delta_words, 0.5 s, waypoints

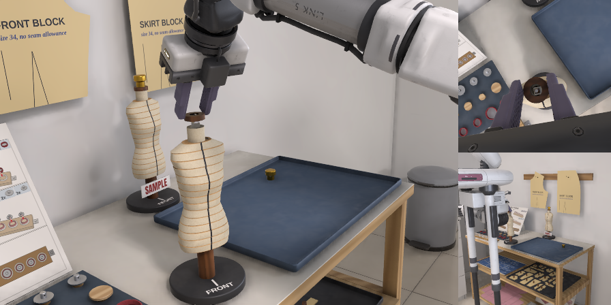R -62 146 703, -26 84 48, 88 0 48, 31. Base. Camera 1213, -2 30 95, 100 5 0

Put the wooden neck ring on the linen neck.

R down 11 tipaway 0 open 16 B499500500
